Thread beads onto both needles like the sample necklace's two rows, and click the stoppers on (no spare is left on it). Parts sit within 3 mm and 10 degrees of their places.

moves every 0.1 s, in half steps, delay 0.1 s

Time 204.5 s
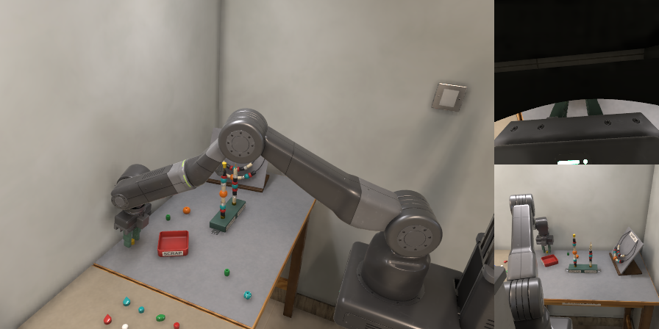C528 R417684466484598507541500591028e499576433

hold
R502498501
R502498501500500500472
hold
hold
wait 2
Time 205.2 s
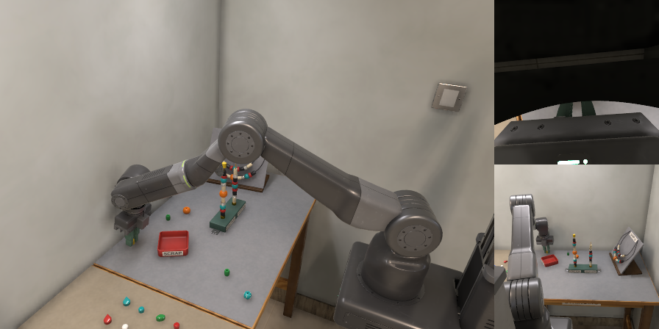C528 R417684466484598507541500591013e499577433

hold
R508480506
R519462514
R538444529
R554438541
R565436549
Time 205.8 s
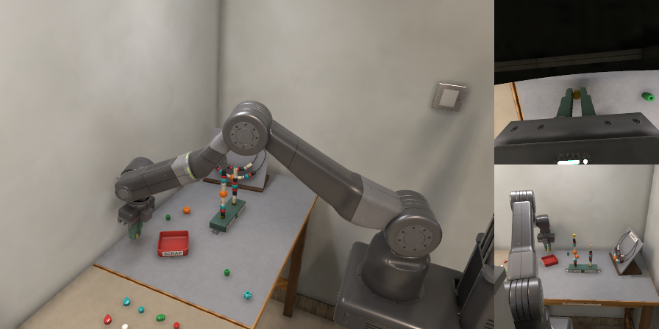C528 R421678469484598507541500591013e503570435

R571438551
R573440553
R574442551
R577446551
R577446551
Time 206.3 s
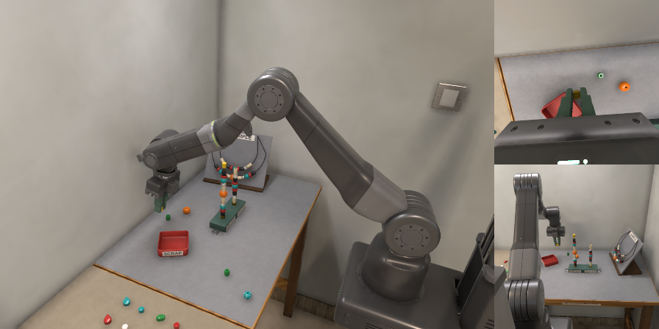C528 R439662483483598507541501591013e516552442

R578446549
R579446547
R581448546
R581450546
R583452545
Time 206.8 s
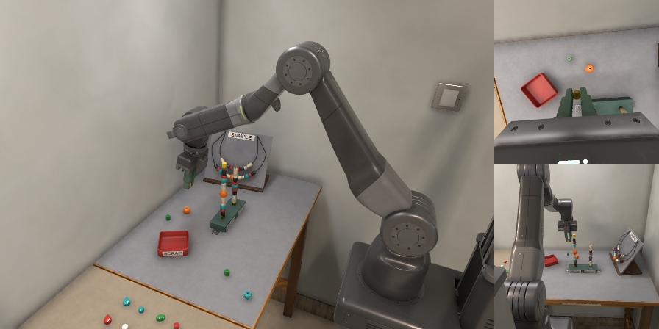C528 R460648496483598507541501591013e532539446

R586454545
R587456543
R586460542
R581470541
R574480538
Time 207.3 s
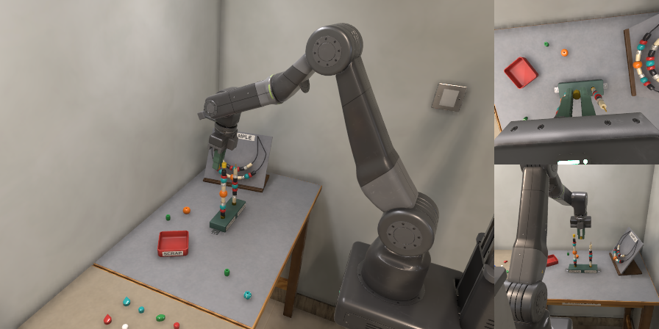C528 R482636509483598507541501591013e547529449

R557490531
R538498519
R518500509
hold
hold
